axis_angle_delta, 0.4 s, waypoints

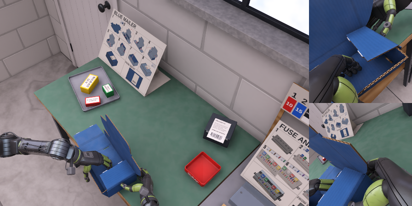R 505 -93 914, -29 88 -39, 96 25 -13, 68, tips 16 8 124, 21 92 125, 4 92 125, -12 90 121, -28 88 109. L 432 22 870, -6 -24 -97, -95 31 -2, 80, tips 15 4 124, 21 -92 125, 4 -91 125, -12 -91 121, -28 -92 108. Base. Camera 236 -542 2012, 43 47 -77, 74 -67 0

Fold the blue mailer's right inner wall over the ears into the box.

right position: 0.0 0.1 -0.1; rotation: -0.76 0.58 -0.29 0.5; gripper: 6.6; thumb: 0.0 0.1 0.0; index: 0.0 -0.2 0.0; middle: 0.0 -0.1 0.0; ring: 0.0 0.0 0.0; little: 0.0 0.1 0.0
left position: -0.2 0.0 -1.3; rotation: -0.70 0.70 -0.11 0.9; gripper: 7.8; thumb: 0.0 -0.4 0.1; index: 0.0 0.0 0.0; middle: 0.0 -0.1 0.0; ring: 0.0 -0.2 0.0; little: 0.0 0.0 0.0
base: 0.1 -0.1 0.0
